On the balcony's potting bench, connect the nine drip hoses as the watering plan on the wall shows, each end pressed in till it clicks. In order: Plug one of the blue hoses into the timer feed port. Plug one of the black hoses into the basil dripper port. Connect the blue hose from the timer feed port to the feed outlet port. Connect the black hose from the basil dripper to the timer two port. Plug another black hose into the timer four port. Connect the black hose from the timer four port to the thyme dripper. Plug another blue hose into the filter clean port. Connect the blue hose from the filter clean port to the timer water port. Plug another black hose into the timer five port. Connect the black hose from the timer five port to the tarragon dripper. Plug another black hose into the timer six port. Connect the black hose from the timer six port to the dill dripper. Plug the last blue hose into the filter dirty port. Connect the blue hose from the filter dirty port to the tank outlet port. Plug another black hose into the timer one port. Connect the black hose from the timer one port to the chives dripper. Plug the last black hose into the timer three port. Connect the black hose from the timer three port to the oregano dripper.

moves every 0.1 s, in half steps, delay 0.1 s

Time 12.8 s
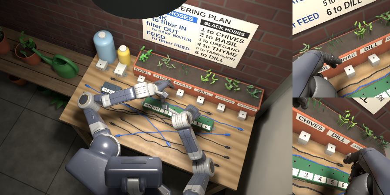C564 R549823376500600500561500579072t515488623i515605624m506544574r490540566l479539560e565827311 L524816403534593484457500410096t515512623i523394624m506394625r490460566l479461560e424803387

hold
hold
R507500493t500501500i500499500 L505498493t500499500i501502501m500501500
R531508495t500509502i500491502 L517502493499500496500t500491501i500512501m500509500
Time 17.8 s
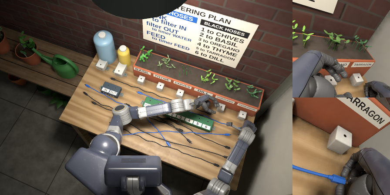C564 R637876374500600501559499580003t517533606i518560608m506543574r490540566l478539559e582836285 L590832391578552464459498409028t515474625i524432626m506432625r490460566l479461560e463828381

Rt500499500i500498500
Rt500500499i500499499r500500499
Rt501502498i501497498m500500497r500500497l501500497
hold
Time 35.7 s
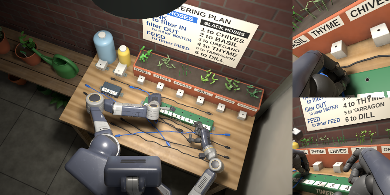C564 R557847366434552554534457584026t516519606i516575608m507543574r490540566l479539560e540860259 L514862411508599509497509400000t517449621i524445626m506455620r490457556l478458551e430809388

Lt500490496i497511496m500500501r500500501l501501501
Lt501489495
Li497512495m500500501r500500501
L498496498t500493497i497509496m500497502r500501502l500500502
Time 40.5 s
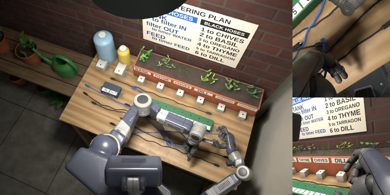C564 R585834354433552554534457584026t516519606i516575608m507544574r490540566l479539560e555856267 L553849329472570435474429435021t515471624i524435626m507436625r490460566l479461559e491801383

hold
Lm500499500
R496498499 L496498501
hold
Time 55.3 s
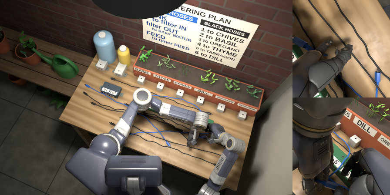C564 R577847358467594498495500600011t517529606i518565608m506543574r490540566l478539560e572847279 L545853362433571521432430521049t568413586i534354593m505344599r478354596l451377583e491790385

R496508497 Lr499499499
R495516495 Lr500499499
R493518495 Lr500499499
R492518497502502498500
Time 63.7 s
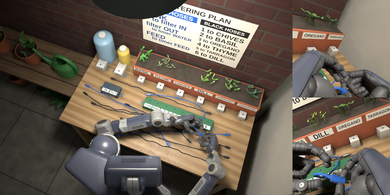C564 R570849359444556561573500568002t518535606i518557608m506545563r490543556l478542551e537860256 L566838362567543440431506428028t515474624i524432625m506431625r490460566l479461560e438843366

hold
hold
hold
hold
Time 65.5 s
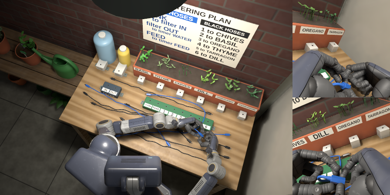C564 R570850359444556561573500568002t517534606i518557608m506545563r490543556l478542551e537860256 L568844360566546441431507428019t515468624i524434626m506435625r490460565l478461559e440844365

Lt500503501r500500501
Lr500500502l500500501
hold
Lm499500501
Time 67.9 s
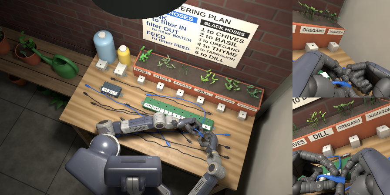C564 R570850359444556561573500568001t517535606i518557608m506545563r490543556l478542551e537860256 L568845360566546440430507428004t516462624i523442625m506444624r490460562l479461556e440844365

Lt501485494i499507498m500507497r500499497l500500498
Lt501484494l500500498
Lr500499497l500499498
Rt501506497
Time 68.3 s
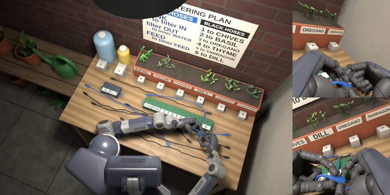C564 R570850359444556561573500568001t518535606i518557608m506545563r490543556l478542551e537860256 L568845360566546441431507428004t516462624i524443625m506444625r490459559l479461553e440844365

Rt501503499i501496498 Lr500499498l500499499
Rt500499500i500500501
Rt500498500i500501500
Rt500497500i500503499 Lr499499499l500499499
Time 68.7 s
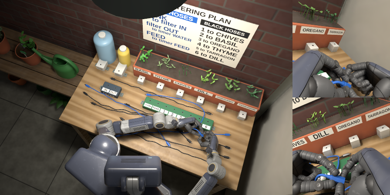C564 R570850359444556561573500568003t518534606i518558609m506545563r490543556l478542551e537860256 L568845360566546441431507428004t516462624i524443625m506444625r490458557l478459552e440844365

Rt500496501i500504499
Rt499491500i498510499m500499503r500498502l501498502
Rt498483501i498516500m500499506r500499503l500499503
Rt498484501i498513500r500498507l500499504
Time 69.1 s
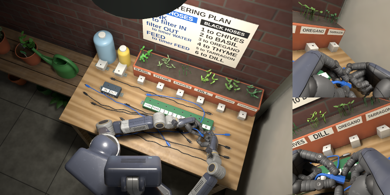C564 R570850359444556561573500568014t517527606i517566608m506545565r490542557l478541552e537860256 L568845360566546441431507428003t516461624i524442625m506444625r490457556l478458551e440844365

Rt499494500i499507500m500500506l500499503
Rt500501499i500501500m500500505r500499503l501498504
Rm500499504r500500502
Rm500499503r500500502l501499504
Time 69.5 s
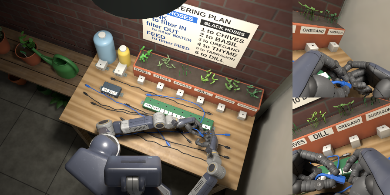C564 R570850359444556561573500568028t516517607i516575608m506544572r490540562l478539556e537860256 L568845360566546441431507428003t516461624i524442625m506444625r489457556l478458551e440844365

R503496494r500500502l500500502 L498498498
R510492485m500500501r500500502l500500502 L498496498
R518490476 L498496500
R520488473502498500500r500500501 L496496501500500502500
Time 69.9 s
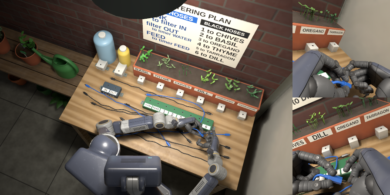C564 R573849356444556561573500568026t516518606i516575608m506543574r490540565l478539559e537860256 L568844360566546441431507428003t516461624i524442625m506444625r489457556l478458551e440844365

R509488481505494497500 L486496510501496506500
R495492493507492493500 L474498522504490513500
R479496505509490493500 L460498536507486521500
R472498514509488493500 L449498545508482526500e480484511
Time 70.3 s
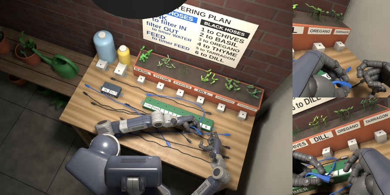C564 R573847354443555561570495571026t516518606i516575608m506543574r490540566l478539560e537860256 L564844364565552445434503425003t516461624i524442625m506444625r489457556l478458551e438844365

R469500518509486491500 L446498550508480528500
R469500518509488491500 L446500550510482530500
R469500518509488493500 L448500551510482530500
R469500518511488494500 L448500551510480528500
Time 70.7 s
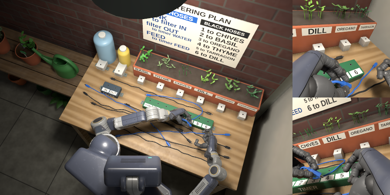C564 R566847358440555559562485577026t516518606i516575608m506543574r490540566l478539560e536860255 L551845376559569458446495416003t516461624i524442625m506444625r489457556l478458551e434840368

R469498518511488494500 L448500551508480528500e489466531
R469498516509490493500 L448498551508482529500
R469500516509488491500 L448500551510482530500
R469500518511488492500 L450500551510482530500
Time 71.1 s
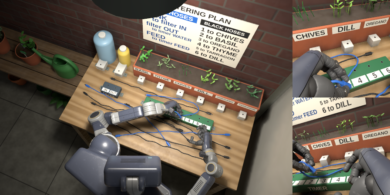C564 R558847363437553557552475581026t516518606i516575608m506543574r490540566l478539560e536860255 L538846390546584472463490408003t516461624i524442625m506444625r490457556l478458551e431832375

R471498518511488494500 L450500551510480530500e497460530
R471500516509488493500 L450500549510480530500e495460530
R471500516509488493500 L450502549508482528500e500464524
R469498516509490493500 L450500551508482528500e503466523
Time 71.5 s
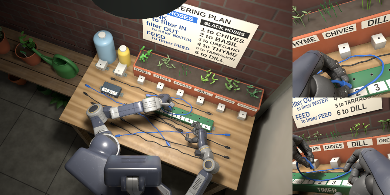C564 R553847366435553555544467583026t516518606i516575608m506543574r490540566l478539560e537860255 L527846400532593482477490403003t516461624i524442625m506444625r490457556l478458551e431825380

R474498514509490493500 L450502551510480530500e507468521
R476500512509490493500 L450508549510482530500e505468519
R480500509507492495500 L462520537507486521500
R487500506505496497500 L479534519504492513500
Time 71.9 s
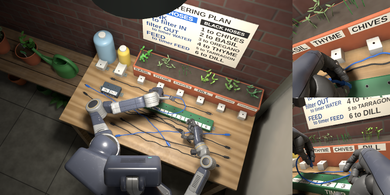C564 R547847370434552553536460584026t516518606i516575608m506543574r490540566l478539560e538860256 L515848412513599491493492401003t516461624i524442625m506444625r490457556l478458551e431818384

R491498503502498498500 L491532505
L498514500
hold
hold
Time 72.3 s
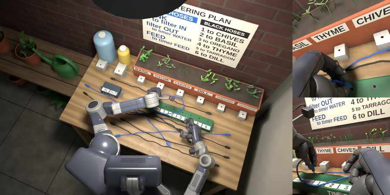C564 R545847371433552553534458584026t516518606i516575608m506543574r490540566l478539560e539860257 L513854414510599492495493400003t516461624i524442625m506444625r490457556l478458551e430819383

hold
hold
hold
hold
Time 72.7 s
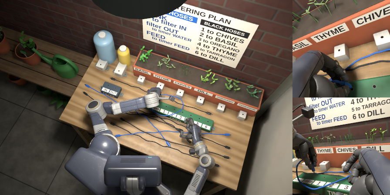C564 R545847371433552553534458584026t516518606i516575608m506543574r490540566l478539560e539860257 L513854414510599493495493400003t516461624i524442625m506444625r490457556l478458551e430819383

hold
hold
hold
hold
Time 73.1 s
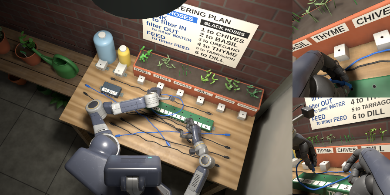C564 R545847371433552553534458584026t516518606i516575608m506543574r490540566l478539560e539860257 L513854414510599493495493400003t516461624i524442625m506444625r490457556l478458551e430819383

hold
hold
hold
hold
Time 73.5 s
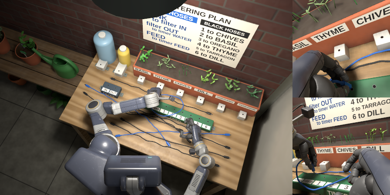C564 R545847371433552553534458584026t516518606i516575608m506543574r490540566l478539560e539860257 L513854414510599493495493400003t516461624i524442625m506444625r490457556l478458551e430819383

hold
hold
hold
hold
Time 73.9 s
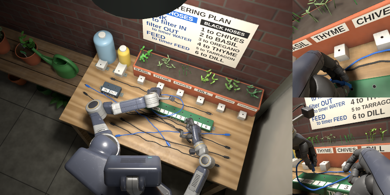C564 R545847371433552553534458584026t516518606i516575608m506543574r490540566l478539560e539860257 L513854414510599493495493400003t516461624i524442625m506444625r490457556l478458551e430819383

hold
hold
hold
hold
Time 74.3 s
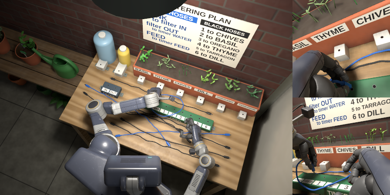C564 R545847371433552553534458584026t516518606i516575608m506543574r490540566l478539560e539860257 L513854414510599493495493400003t516461624i524442625m506444625r490457556l478458551e430819383

L501500496503498505500
L501502496507498507500
L501504494509500507500
L501504494509500507500
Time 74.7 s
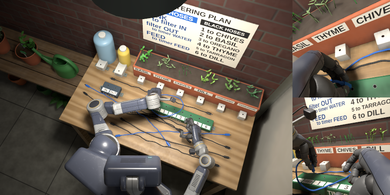C564 R545847371433552553534458584026t516518606i516575608m506543574r490540566l478539560e539860257 L513854414507600496496496400003t516461624i524442625m506444625r490457556l478458551e432819384

L501504494507500507500
L501504494507500507500
L501506494507500507500
L501510496e507494505
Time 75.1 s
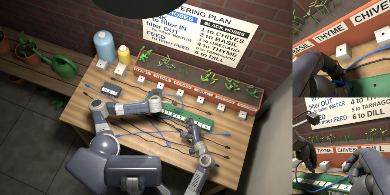C564 R545847371433552553534458584026t516518606i516575608m506543574r490540566l478539560e539860257 L513856413501600502496502400003t516461624i524442625m506444625r490457556l478458551e434818385

L501514496502500502500
L498512498
L498508498
hold
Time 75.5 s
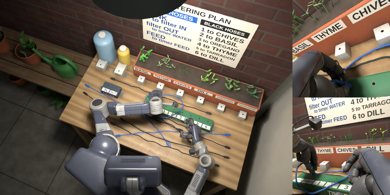C564 R545847371433552553534458584026t516518606i516575608m506543574r490540566l478539560e539860257 L513858413499600503496503400003t516460623i524442625m506444625r490457556l478458551e434818385

hold
hold
L501506496
hold
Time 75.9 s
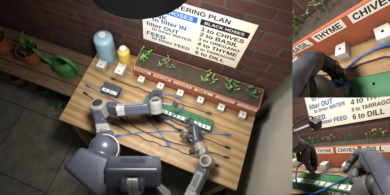C564 R545847371433552553534458584026t516518606i516575608m506543574r490540566l478539560e539860257 L513858413499600503496503400002t516460623i524442625m506444624r490457556l478458551e434818385

hold
hold
L501504496506500501500t501483494i498508497m499508497
L501502494510500502500t501483493m499508496
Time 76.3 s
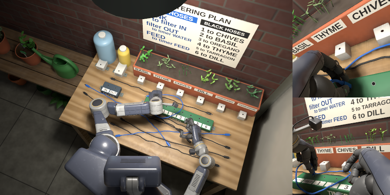C564 R545847371433552553534458584026t516518606i516575608m506543574r490540566l478539560e539860257 L513858413499600504497504400002t516460623i524442625m506444624r490457556l478458551e435818385

L501502494508500501500i498509497
Lm500508496
L499506496
L499510496
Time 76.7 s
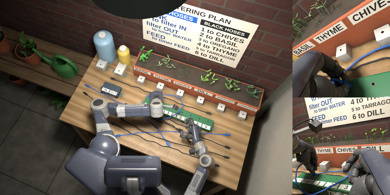C564 R545847371433552553534458584026t516518606i516575608m506543574r490540566l478539560e539860257 L513858413499600509497509400001t516459623i524441625m505444624r490457556l478458551e435818385

L499514496
L498516498
L498516498
hold
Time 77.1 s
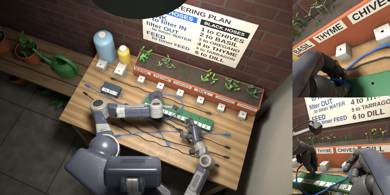C564 R545847370433552553534458584026t516518606i516575608m506543574r490540566l478539560e539860257 L513859413499600510497509401000t517458623i524441625m505445624r490457556l478458551e435819385

hold
hold
hold
hold
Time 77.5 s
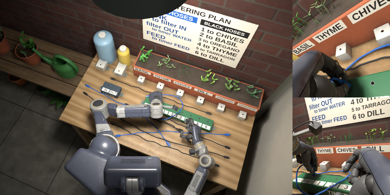C564 R545847370433552553534458584026t516518606i516575608m506543574r490540566l478539560e539860257 L513859413499600510497510401000t517458622i524441626m505445624r490457556l478458551e435819385

hold
hold
hold
L499516496
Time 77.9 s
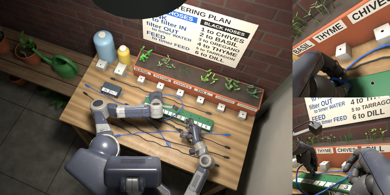C564 R545847370433552553534458584026t516518606i516575608m506543574r490540566l478539560e539860257 L513859413499600510497510401000t517458622i524441626m505445624r490457556l478458551e435819385

L499520496
hold
hold
hold
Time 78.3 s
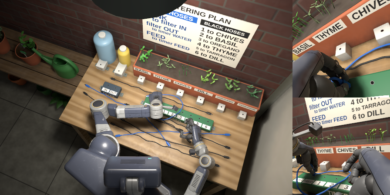C564 R545847370433552553534458584026t516518606i516575608m506543574r490540566l478539560e539860257 L513859412499599510497510401000t517457622i524441626m505445624r490457556l478458551e435820385

hold
hold
L501510496498500500500t500488496i498509497
L501504496500500498500t500489496m500506498
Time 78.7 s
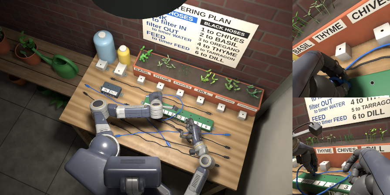C564 R545847370433552553534458584026t516518606i516575608m506543574r490540566l478539560e539860257 L513859412499600510497510401000t517457622i524440626m505445624r490457556l478458551e435820385

L498504498499500492500t500490497i498508497
L496504497498500484500t500491497m501505498
L496506497499500478500
L496506497498500475500t499491497e460518474
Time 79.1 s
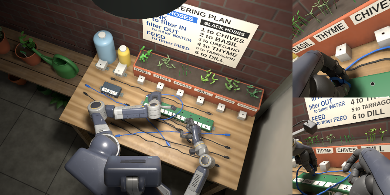C564 R545847371433552553534458584026t516518606i516575608m506543574r490540566l478539560e539860257 L513859412507599510498510401000t518458623i524440626m505445624r490457556l478458551e432821383

L498506498498500473500
L500506498498500473500
L503504496498500473500i498508498
L503506496498502473500
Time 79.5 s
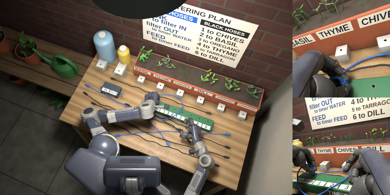C564 R545847371433552553534458584026t516518606i516575608m506543574r490540566l478539560e539860257 L512859413525596510500510400001t519459623i524440626m506446623r490457556l478458551e423825376

L503506494498502473500t498491496m500503499e466520460
L505506495498500473500
L505506495498500475500
L507504493499502480500
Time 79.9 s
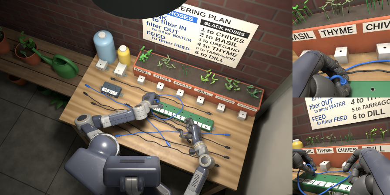C564 R545847371433552553534458584026t516518606i516575608m506543574r490540566l478539560e539860257 L512859413542590509502509400002t519460623i524440626m505447622r490457556l478458551e415830368

L509504493
hold
hold
Lt497486495i498509496m501503500
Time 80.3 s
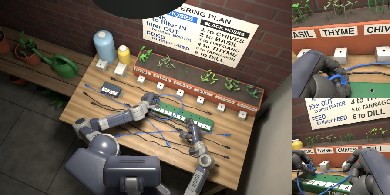C564 R545847371433552553534458584026t516518606i516575608m506543574r490540566l478539560e539860257 L512859413547588509503509400002t520461623i524440626m505447622r490457556l478458551e413832363

Lt497485495i498510496m500504500
L509502493
L507502495
L505502497
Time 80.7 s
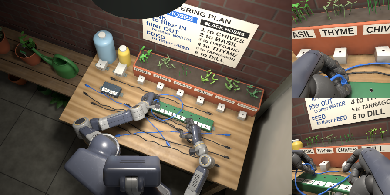C564 R545847371433552553534458584026t516518606i516575608m506543574r490540566l478539560e539860257 L512859413548588509502509400000t520460624i524440626m505450621r490457556l478458551e413832364

hold
Lt496487495i499509497m501500501
Lt496488495
Lt496489496i499508497m501499501
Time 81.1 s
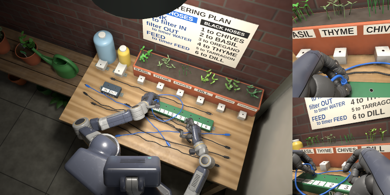C564 R545847371433552553534458584026t516518606i516575608m506543574r490540566l478539560e539860257 L512859413548587509502509400000t521460624i524440626m505450621r490457556l478458551e412831363

Lt495490496
Li498507498m500498502
Lm500499502
Lt496487495i498509497m500500501
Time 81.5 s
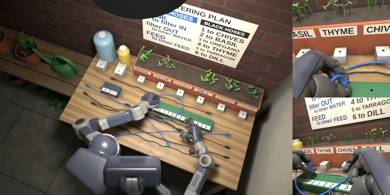C564 R545847371433552553534458584026t516518606i516575608m506543574r490540566l478539560e539860257 L512859413548587509502509400001t521461624i524439626m506450621r490457556l478458551e412832363

Lt496486495i498510497
Lt496487495
hold
Lt496488496i499509497
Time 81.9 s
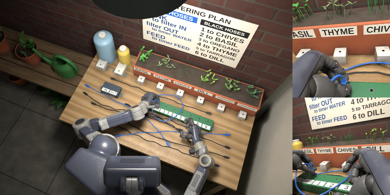C564 R545847371433552553534458584026t516518606i516575608m506543574r490540566l478539560e539860257 L512859413548587509502509400000t521460624i524440626m505450621r490457556l478458551e412832363

Lt496489496m500499501
Lt495490496i499508497
Lt495491497m500498502
Ri500499500
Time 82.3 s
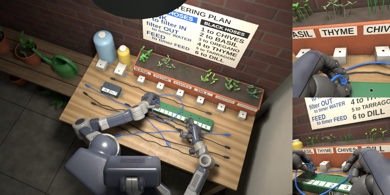C564 R545847371433552553534458584026t516518606i516575608m506543574r490540566l478539560e539860257 L512859413548587509502509400000t521461624i525440626m505450621r490457556l478458551e412832363

R500496498t501509500i500495500 L505494497t496489496i498508497m501499501
R500490500495500503500t501510500 L503484496t496487495i498509497
R500486502491500507500i501495500 L505474495t496488496
R500484502487498506500t500499500i501495500 L506466487499502494500
